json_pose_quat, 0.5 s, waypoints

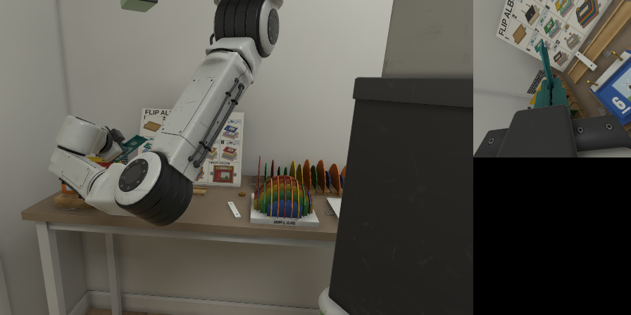R 708 202 161, 78 -51 -36, -59 -40 -71, 7. Base. Camera -217 330 372, 84 -49 -25, -49 -87 4
{"arm": {"position": [0.708, 0.202, 0.161], "rotation": [0.078, -0.620, 0.543, -0.561], "gripper": 0.007}, "base": [0.000, 0.000, 0.000]}

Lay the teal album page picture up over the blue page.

{"arm": {"position": [0.678, 0.190, 0.151], "rotation": [-0.170, -0.731, 0.240, -0.616], "gripper": 0.000}, "base": [0.000, 0.000, 0.001]}
